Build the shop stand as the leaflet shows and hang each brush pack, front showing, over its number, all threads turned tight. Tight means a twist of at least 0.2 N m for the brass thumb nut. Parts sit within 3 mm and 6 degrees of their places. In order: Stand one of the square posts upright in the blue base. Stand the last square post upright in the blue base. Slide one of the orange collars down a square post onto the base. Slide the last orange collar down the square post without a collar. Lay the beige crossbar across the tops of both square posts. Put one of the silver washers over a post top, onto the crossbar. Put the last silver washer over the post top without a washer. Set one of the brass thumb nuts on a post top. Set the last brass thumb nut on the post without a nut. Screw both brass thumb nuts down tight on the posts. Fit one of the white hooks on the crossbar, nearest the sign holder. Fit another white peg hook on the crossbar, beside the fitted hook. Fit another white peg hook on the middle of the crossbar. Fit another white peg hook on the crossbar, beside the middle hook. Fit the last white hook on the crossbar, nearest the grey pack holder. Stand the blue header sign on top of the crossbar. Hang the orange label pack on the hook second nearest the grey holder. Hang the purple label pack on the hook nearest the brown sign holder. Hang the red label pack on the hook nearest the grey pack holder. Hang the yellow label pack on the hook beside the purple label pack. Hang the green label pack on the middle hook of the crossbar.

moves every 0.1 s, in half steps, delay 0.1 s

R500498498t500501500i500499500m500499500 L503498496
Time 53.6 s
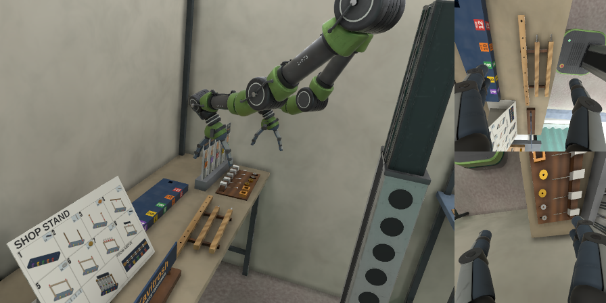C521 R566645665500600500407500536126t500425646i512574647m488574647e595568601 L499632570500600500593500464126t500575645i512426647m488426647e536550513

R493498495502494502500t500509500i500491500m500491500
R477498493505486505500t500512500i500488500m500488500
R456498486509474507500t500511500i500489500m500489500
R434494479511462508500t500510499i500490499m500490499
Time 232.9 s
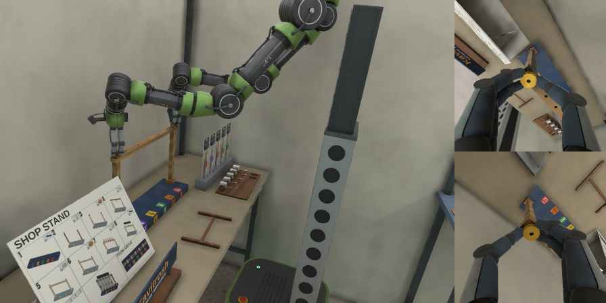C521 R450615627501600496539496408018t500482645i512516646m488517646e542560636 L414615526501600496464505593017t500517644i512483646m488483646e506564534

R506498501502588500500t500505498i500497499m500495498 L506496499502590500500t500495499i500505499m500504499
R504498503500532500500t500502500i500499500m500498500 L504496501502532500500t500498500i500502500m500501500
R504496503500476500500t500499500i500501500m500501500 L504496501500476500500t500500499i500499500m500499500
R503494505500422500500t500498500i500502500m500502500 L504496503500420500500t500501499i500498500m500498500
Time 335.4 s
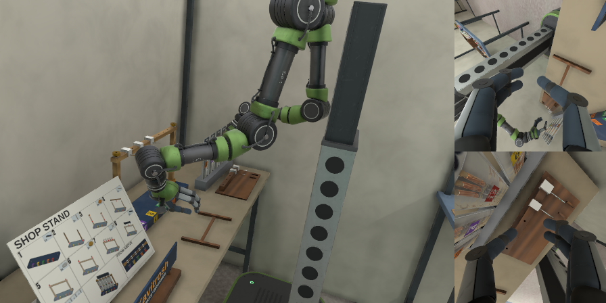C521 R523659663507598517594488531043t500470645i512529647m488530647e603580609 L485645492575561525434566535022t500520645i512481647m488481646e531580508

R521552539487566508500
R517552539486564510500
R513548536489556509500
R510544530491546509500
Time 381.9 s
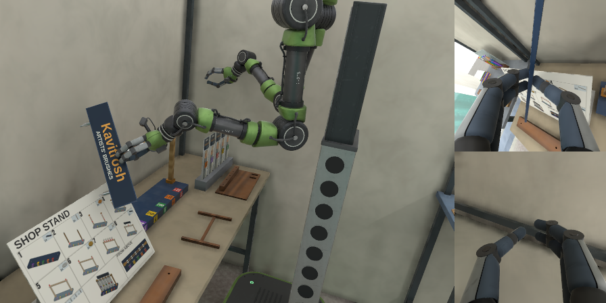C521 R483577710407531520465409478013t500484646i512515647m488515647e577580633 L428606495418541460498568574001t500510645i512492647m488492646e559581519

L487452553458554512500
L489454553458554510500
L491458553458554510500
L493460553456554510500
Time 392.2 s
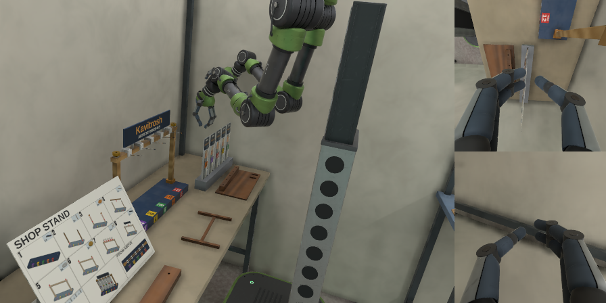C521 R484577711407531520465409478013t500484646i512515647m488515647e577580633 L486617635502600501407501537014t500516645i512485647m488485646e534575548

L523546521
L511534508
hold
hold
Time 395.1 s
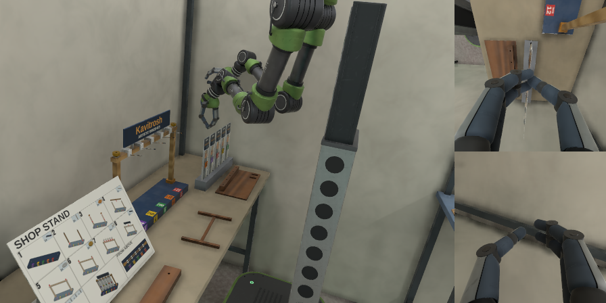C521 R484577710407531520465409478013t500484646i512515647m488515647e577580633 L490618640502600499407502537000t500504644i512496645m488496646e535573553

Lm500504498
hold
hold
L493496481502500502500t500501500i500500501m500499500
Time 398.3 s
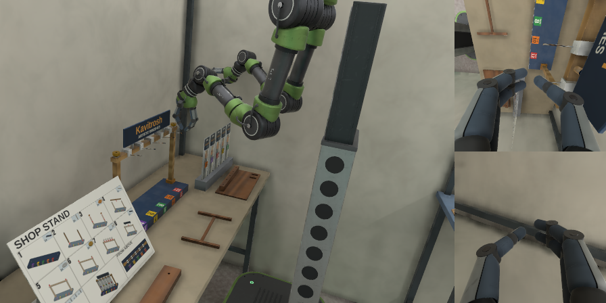C521 R484577710407531520465409478013t500484646i512515647m488515647e577580634 L466610602498600500405498533012t500515645i512486646m488486646e536580530

L556514609501504496500t500501500
L564528610501504496500
L570536609501504496500
L571536601500504498500
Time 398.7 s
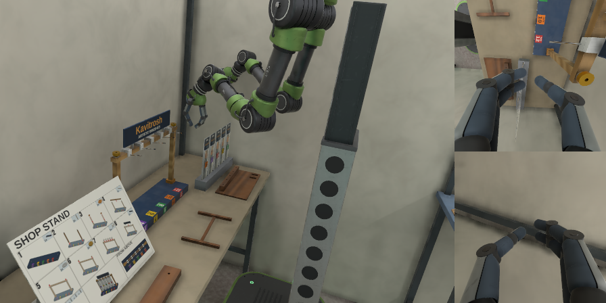C521 R483577710407531520465409478013t500484646i512515647m488515647e577580634 L476612620500600499406500535014t500516645i512485646m488485646e534578540

L568536592500504498500
L556534574
L545534557
L529536536502502500500
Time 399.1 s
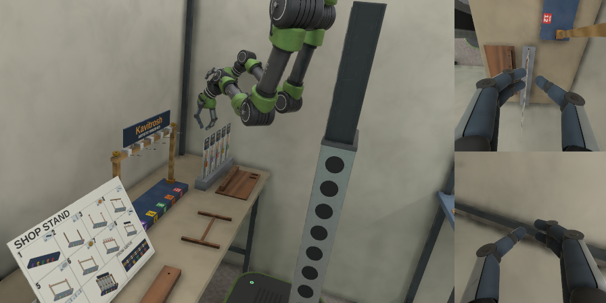C521 R484577711407531520465409478013t500484646i512515647m488515647e577580633 L487619636501600499407502536014t500516645i512485646m488485646e534575550

L516538518
L507528505
hold
hold
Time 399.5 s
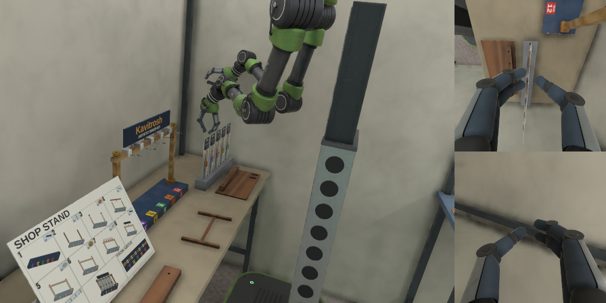C521 R484577710407531520465409478013t500484646i512515647m488515647e577580633 L490625640501600499407501537014t500516645i512485646m488485646e535574553

hold
hold
L502512498500500498500
L502528498
L500540498
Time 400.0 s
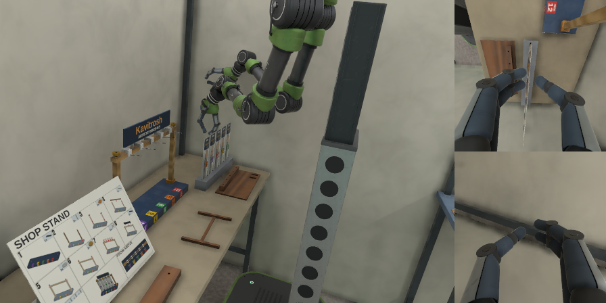C521 R484577710407531520465409478013t500484646i512515647m488515647e577580633 L490626640502600499407502537014t500516645i512485646m488485646e535574552

L500540498500502500500
L500526498
hold
L503502496
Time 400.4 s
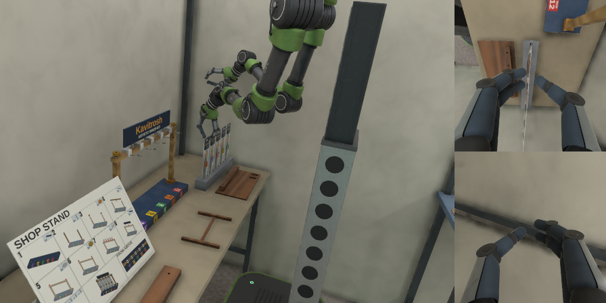C521 R484577710407531520465409478013t500484646i512515647m488515647e577580633 L490632640502600499407502538014t500516645i512485646m488485646e535574553

L503500496t500496500i500504500m500504500
Lt500495500m500505500
Li500505500
Lt500495500i500505500m500505500
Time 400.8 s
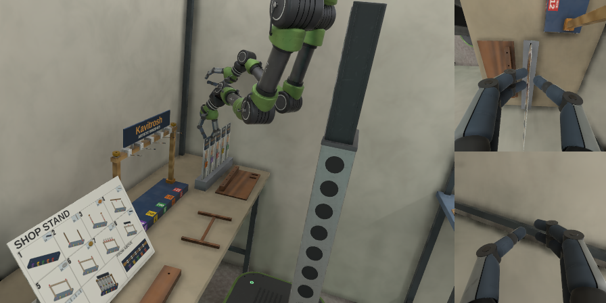C521 R484577710407531520465409478013t500484646i512515647m488515647e577580633 L490632640502600499407502538008t500513645i512488646m488488647e535574552

Lt500495500i500505500m500505500
Lt500495500i500505500m500505500
L500496498t500499500i500501500m500501500
L500482498t500497498i500502498m500502498
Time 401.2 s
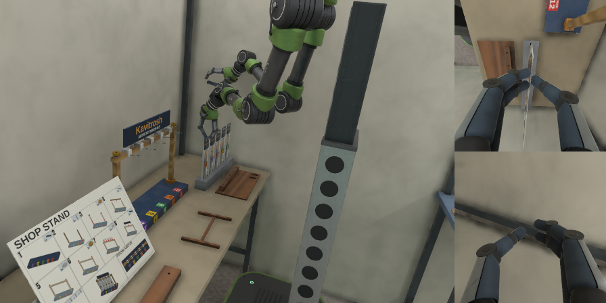C521 R484577710407531520465409478013t500484646i512515647m488515647e577580633 L490632640502600499407502538000t500509646i512492647m488492647e535574552

L500464498t500494496i500505497m500504497
L501448496t500492496i500506497m500506497
L503440496
L503442496
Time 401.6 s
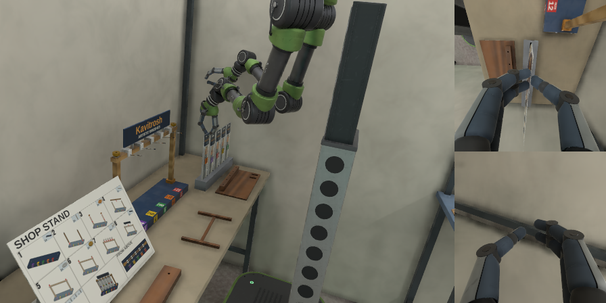C521 R484577710407531520465409478013t500484646i512515647m488515647e577580633 L490627640502600499407502538000t500508644i512493646m488493646e535574552

L502448498
L500466498
hold
hold
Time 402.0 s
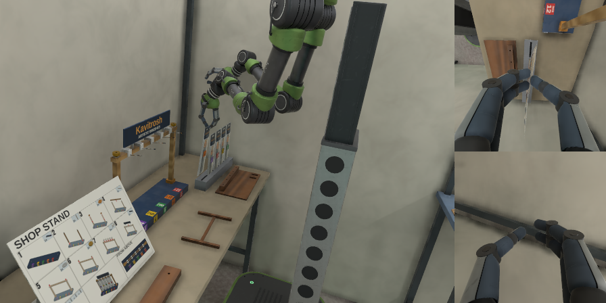C521 R484577710407531520465409478013t500484646i512515647m488515647e577580633 L490619640502600499408502538000t500508644i512493646m488493646e535573553

hold
L495496481500498500500
L485492462
L474490438
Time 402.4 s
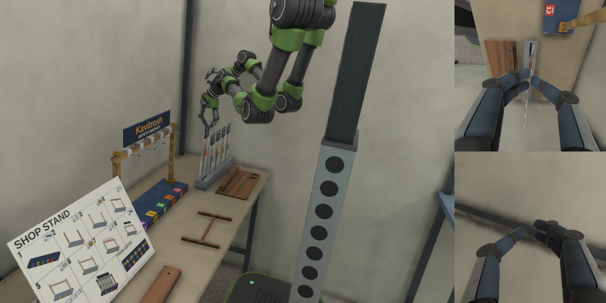C521 R484577711407531520465409478013t500484646i512515647m488515647e577580633 L489618639502600499407502537000t500508644i512493646m488493646e535573553

L467486419500498500500
L459482399
L453478387498496500500
L450478378
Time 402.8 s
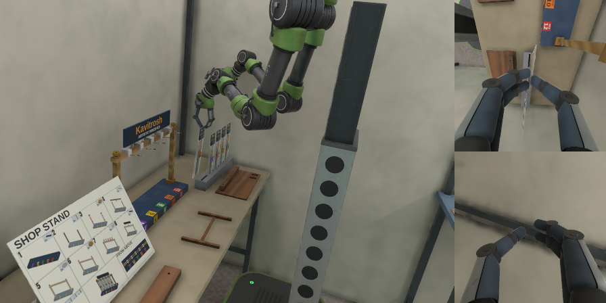C521 R484577710407531520465409478013t500484646i512515647m488515647e577580633 L483616625502600499407502536000t500508644i512493646m488493646e535577544

L451480376498496502500
L451484376500496502500
L450492378500496502500
L453500390500496500500
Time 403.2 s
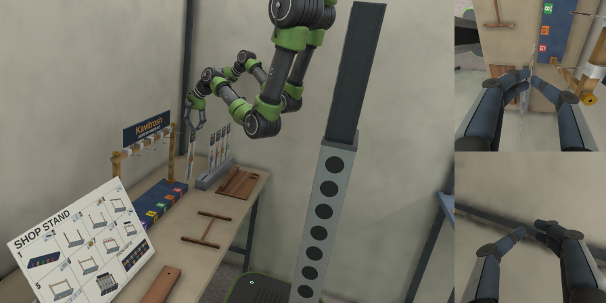C521 R484577710407531520465409478013t500484646i512515647m488515647e577580634 L474613604502600499406502534000t500508644i512493646m488493646e538580532

L455506405498496500500
L457510431
L458510456498498502500
L458508480
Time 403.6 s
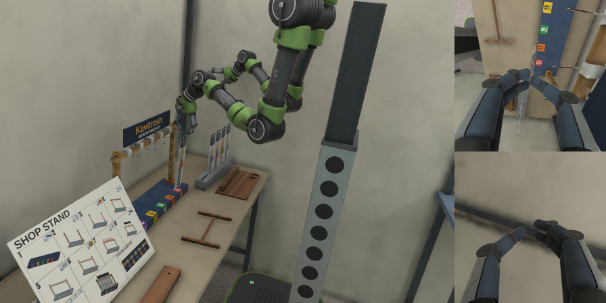C521 R484576710407531520465409478013t500484646i512515647m488515647e577580634 L466614589502600499405502532000t500508644i512493646m488493646e540581525

L462506497
L475504503
hold
hold
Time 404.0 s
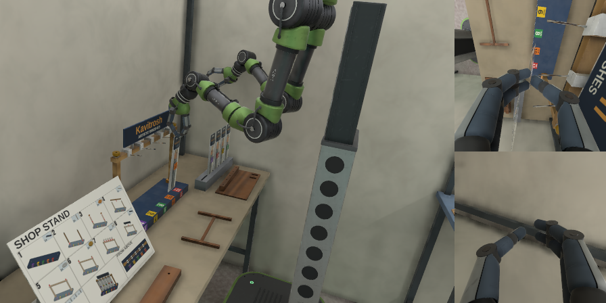C521 R483577710407531520465409478013t500484646i512515647m488515647e577580634 L460616588502600498405502532000t500508644i512493646m488493646e538581526

hold
hold
hold
L498498502500498500500
L494500503502498498500
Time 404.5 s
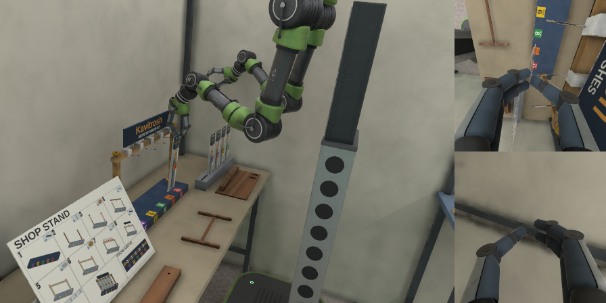C521 R484576710407531520465409478013t500484646i512515647m488515647e577580633 L460616588501600498405502532000t500508644i512493646m488493646e537581527

L489500505
L485502504
L483502504500498500500
L483502504
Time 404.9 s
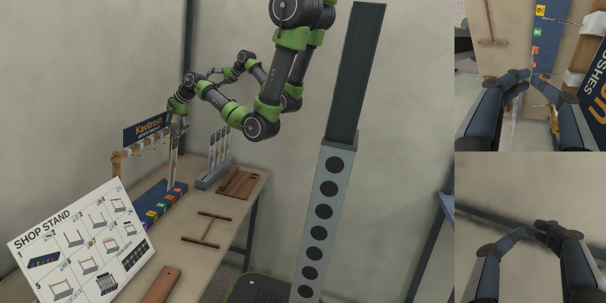C521 R483577710407531520465409478013t500484646i512515647m488515647e577580634 L458616590502600499405502531000t500508644i512493646m488493646e536580528

L487502504
L490502503
hold
hold
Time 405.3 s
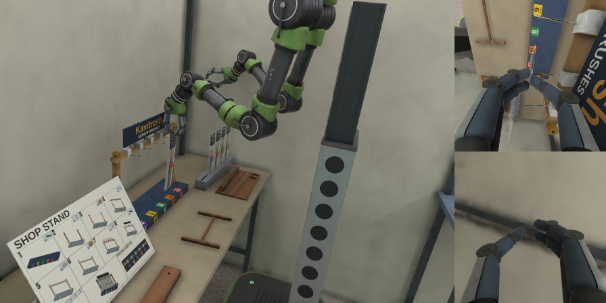C521 R483577710407531520465409478013t500484646i512515647m488515647e577580634 L456616591502600499405502530000t500508644i512493646m488493646e534580529

L500498498
hold
hold
hold
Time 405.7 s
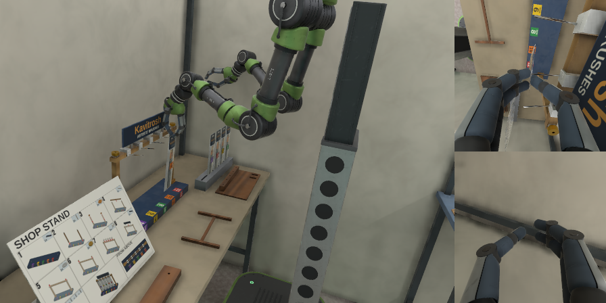C521 R484577710407531520465409478013t500484646i512515647m488515647e577580633 L455616591502600499405502530000t500508644i512493646m488493646e534580530

hold
hold
hold
Lt500496498i500505498m500504498
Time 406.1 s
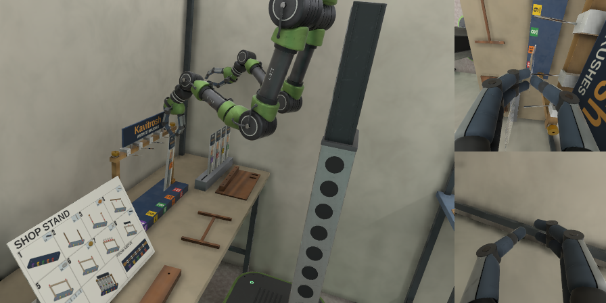C521 R484577710407531520465409478013t500484646i512515647m488515647e577580634 L455616591502600499405502530000t500508644i512493646m488493646e534580530

Lt500499499i500502499m500501499
Lt500501500i500499500m500499500
Lt500502500i500498500m500498500
Lt500503500i500496500m500497500
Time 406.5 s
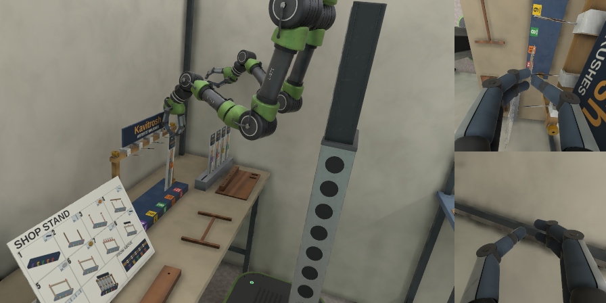C521 R484577710407531520465409478013t500484646i512515647m488515647e577580634 L455616591502600499405502530000t500509645i512492646m488492646e534580530

Lt500504500i500496500m500496500
Lm500496500
Lt500503500i500497500
hold
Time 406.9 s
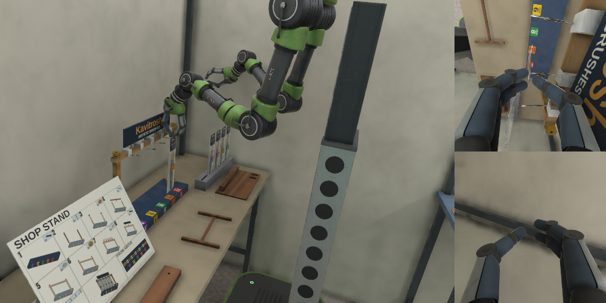C521 R484577710407531520465409478013t500484646i512515647m488515647e577580634 L455616591502600499405502530007t500512645i512488646m488488646e534580530

L501498496503502508500m500498500
L501498494506502517500t500502501m500499501
L503498492508502527500m500499501
L503498490512502532500i500499501
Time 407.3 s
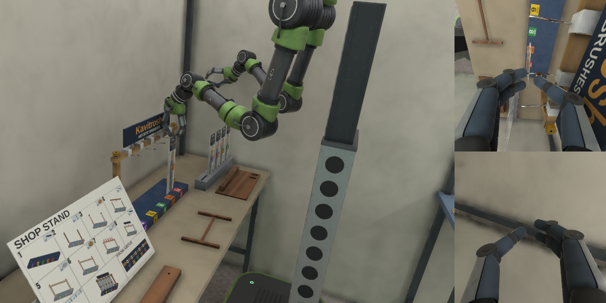C521 R483577710407531520465409478013t500484646i512515647m488515647e577580634 L455616590498600500405498531011t500514645i512486646m488486646e535580528

L503498490513502534500
L501498490513502534500
L501498492513500536500
L503498494511500536500
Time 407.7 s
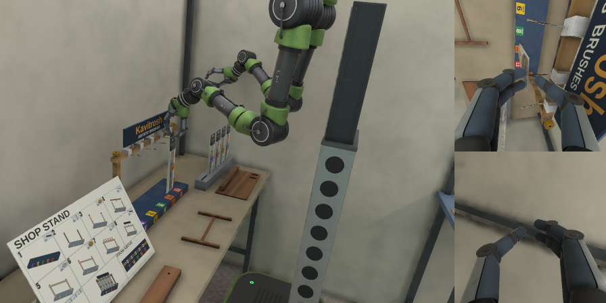C521 R484576710407531520465409478013t500484646i512515647m488515647e577580633 L455616589479598507408478531013t500515646i512485647m488486647e544581521

L503500496511500536500
L503500496511500534500
L505502497513502534500
L504500499511502534500
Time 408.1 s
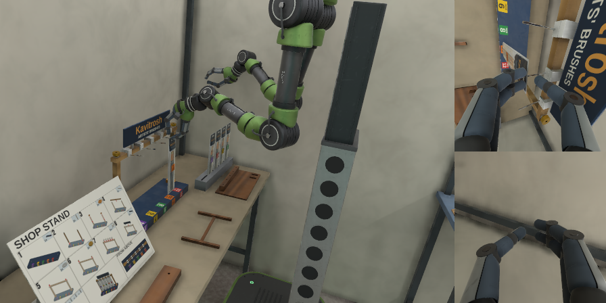C521 R483577710407531520465409478013t500484646i512515647m488515647e577580634 L454616589460591513414457529013t500515646i512485647m488486647e551582514

L502502500508502527500
L496502501505500519500
L488502502
L483502504
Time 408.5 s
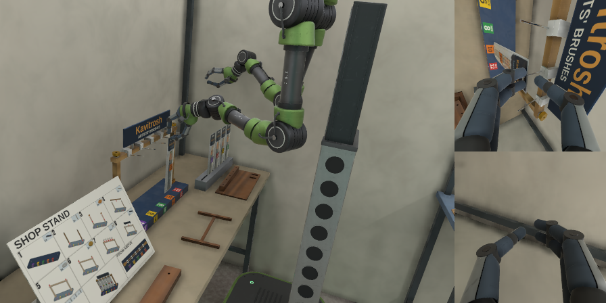C521 R484576710407531520465409478013t500484646i512515647m488515647e577580634 L454616589445582518423442527013t500515646i512485647m488486647e555581509

L479502505
L481502505
L488500502
hold
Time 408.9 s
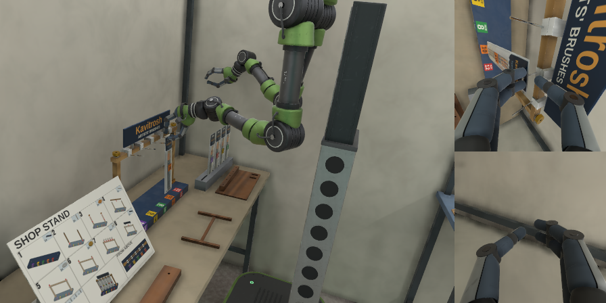C521 R483577710407531520465409478013t500484646i512515647m488515647e577580634 L450617590444581518424441526013t500515646i512485647m488486647e553581511

hold
hold
hold
hold
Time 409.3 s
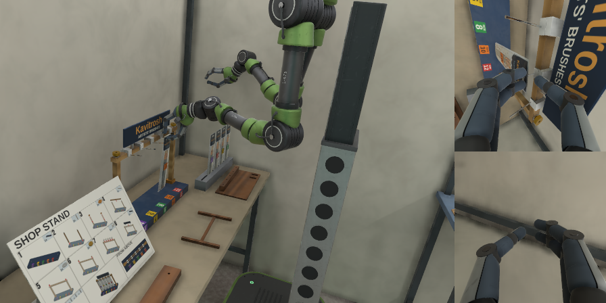C521 R484576710407531520465409478013t500484646i512515647m488515647e577580634 L450617591444581518424441526013t500515646i512485647m488486647e553581512

hold
hold
hold
hold
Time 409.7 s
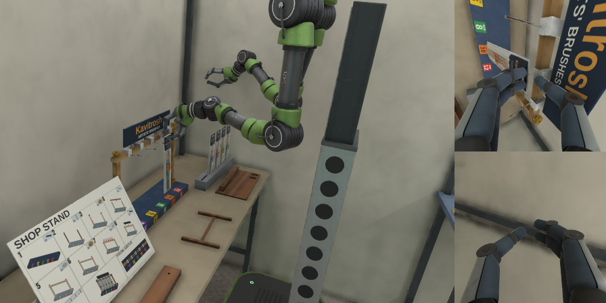C521 R483577710407531520465409478013t500484646i512515647m488515647e577580634 L450617591444581518424441526013t500515646i512485647m488486647e553581512

hold
hold
hold
hold
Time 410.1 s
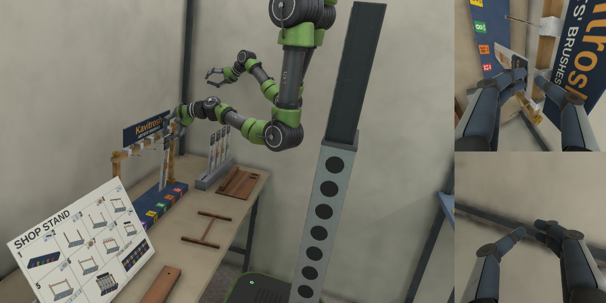C521 R484577710407531520465409478013t500484646i512515647m488515647e577580634 L450617591444581518424441526013t500515646i512485647m488486647e553581512

hold
hold
hold
hold
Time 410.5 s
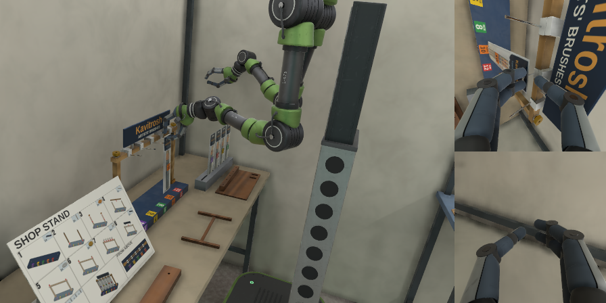C521 R484577710407531520465409478013t500484646i512515647m488515647e577580634 L450617591444581518424441526013t500515646i512485647m488486647e553581512

hold
hold
hold
hold
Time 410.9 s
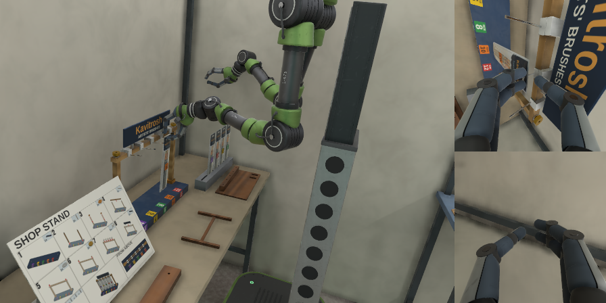C521 R484577710407531520465409478013t500484646i512515647m488515647e577580634 L450617591444581518424441526013t500515646i512485647m488486647e553581512

hold
hold
hold
L513484494
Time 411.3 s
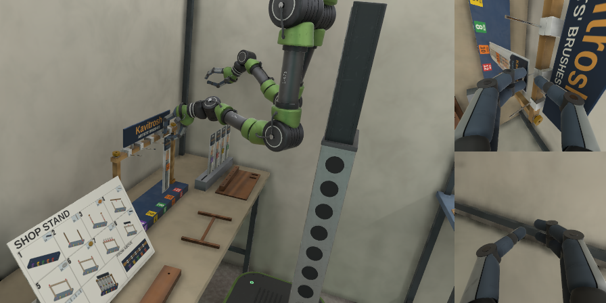C521 R484577710407531520465409478013t500484646i512515647m488515647e577580634 L450617591444581518424441526013t500515646i512485647m488486647e553581512

L523468493m500499500
L534458501500500498500
L538458515499502494500
L545466539498502488500
